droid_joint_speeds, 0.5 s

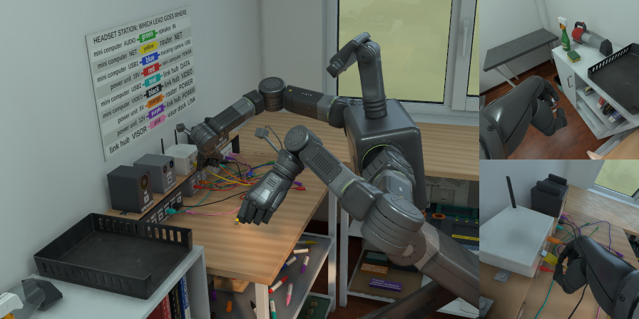R joints 110 33 -115 80 -109 102 -14, 599 -335 111, 34 -15 -93, -41 -91 -1, 0, tips 18 40 106, 19 53 108, 7 45 63, -10 43 56, -22 42 51. L joints 138 81 -101 140 -108 100 -61, 401 335 268, 35 -22 -91, -53 -85 0, 7, tips 17 -31 107, 18 -62 108, 6 -43 74, -10 -40 66, -22 -39 60. Torso joints 190. Base. Camera 331 1512 907, 6 -92 -38, -100 -5 -6

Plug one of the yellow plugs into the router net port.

[0.02, 0.01, 0.00, 0.00, -0.01, 0.00, -0.04, 1.00, 0.000, 0.000, 0.000, 0.000, 0.000, 0.000, 0.000, 0.000, 0.000, 0.000, 0.000, 0.000, 0.000, 0.000, 0.000, 0.00, 0.00, 0.00, 0.00, 0.00, 0.00, 0.00, 0.93, 0.000, 0.000, 0.000, 0.000, 0.000, 0.000, 0.000, 0.000, 0.000, 0.000, 0.000, 0.000, 0.000, 0.000, 0.000, 0.000, 0.000, 0.000, 0.000]
